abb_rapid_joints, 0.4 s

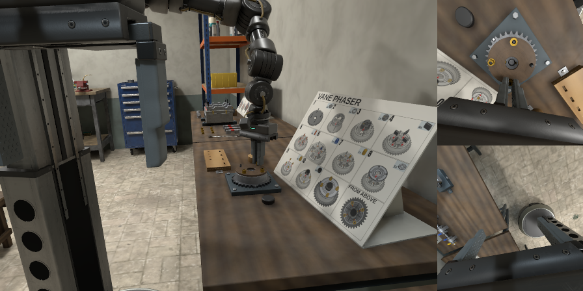R joints 121 73 -133 130 -75 -1 -131, 350 -450 296, 0 0 -100, -100 -9 0, 110. L joints 79 20 -128 95 -49 -13 -143, 452 194 67, 0 0 -100, -80 60 0, 9. Torso joints 889. Base. Camera 493 -627 352, -19 94 -27, 98 19 -3
T_ROB_R: MoveAbsJ [121.0,72.9,-132.7,130.0,-74.6,-1.2,-131.4], vmax, fine, tool0;
T_ROB_R: g_MoveTo 110.0;
T_ROB_L: MoveAbsJ [79.2,20.2,-128.1,94.9,-49.0,-13.4,-143.3], vmax, fine, tool0;
T_ROB_L: g_MoveTo 9.0;
Set_torso [888.5];
Set_base [0.0,0.0,0.0];

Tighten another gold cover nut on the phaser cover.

T_ROB_R: MoveAbsJ [121.1,72.8,-132.6,130.2,-74.8,-1.1,-131.2], vmax, fine, tool0;
T_ROB_L: MoveAbsJ [82.6,17.6,-135.0,95.8,-43.4,-11.2,-172.7], vmax, fine, tool0;
T_ROB_L: g_MoveTo 24.0;
